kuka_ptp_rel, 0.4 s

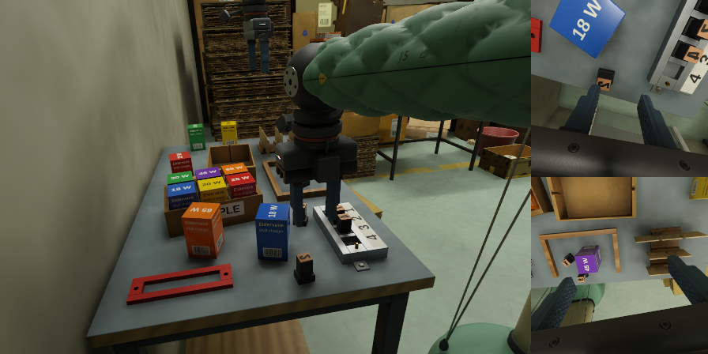R joints -19 116 0 114 -74 62 -156, 616 -582 302, 0 0 -100, 0 -100 0, 110. L joints 77 22 -96 102 75 -82 -11, 683 -79 114, 0 0 -100, -100 5 0, 46. Torso joints 798. Camera 873 293 372, -26 -87 -41, -95 31 -5

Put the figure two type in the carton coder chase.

R: PTP_REL {A1 0.42, A2 -0.11, A3 -0.25, A4 0.08, A5 -0.01, A6 0.13, A7 -0.07}
L: PTP_REL {A1 -1.43, A2 0.23, A3 -0.88, A4 -2.93, A5 -1.18, A6 1.87, A7 -2.21}
L: GRIP(45.9)
SET_torso({t1 -1.0})
